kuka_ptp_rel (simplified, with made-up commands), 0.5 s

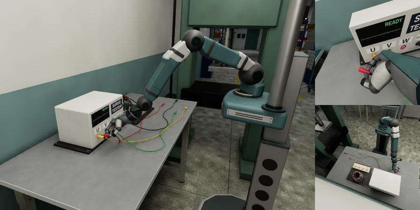R joints -38 58 91 -16 78, 590 455 94, 3 77 -64, 91 -28 -29, 1, tips 18 34 106, 19 56 108, 7 45 63. Torso joints 707. Base. Camera -16 1090 572, 45 -83 -34, -87 -49 2

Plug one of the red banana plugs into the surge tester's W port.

PTP_REL {A1 3.63, A2 -4.47, A3 5.75, A4 5.33, A5 15.76}
GRIP(0.0)
SET_thumb({thumb_x -0.1, thumb_y -3.8, thumb_z 1.4})
SET_index({index_x -0.9, index_y 2.3, index_z 1.6})
